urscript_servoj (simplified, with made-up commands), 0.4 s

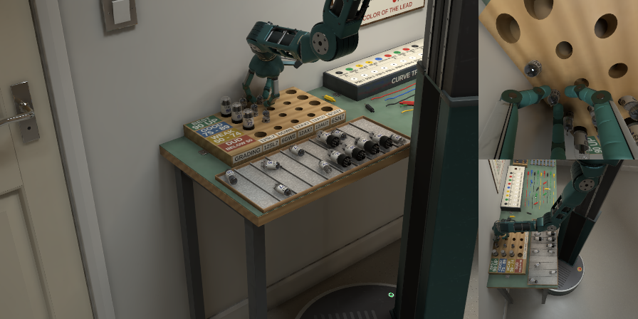R joints 55 13 72 -41 -60 -100, 285 -400 54, 12 -15 -98, 48 88 -8, 28, tips 0 -23 152, 18 10 151, -20 12 152. Torso joints 824. Base. Camera 450 1356 859, -4 -87 -49, -100 8 -4
servoj([0.9634, 0.2286, 1.2516, -0.7070, -1.0498, -1.7510])
rq_move(206)
set_thumb([0.000, -0.023, 0.152])
set_index([0.018, 0.010, 0.151])
set_middle([-0.020, 0.012, 0.152])
set_torso([0.824])
set_base([0.000, 0.000, 0.0000])

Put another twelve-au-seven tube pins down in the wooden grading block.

servoj([0.9582, 0.1953, 1.4165, -0.6520, -1.2357, -1.7313])
rq_move(199)
set_thumb([0.000, -0.025, 0.153])
set_index([0.021, 0.011, 0.152])
set_middle([-0.021, 0.013, 0.152])
set_base([0.000, 0.000, 0.0001])
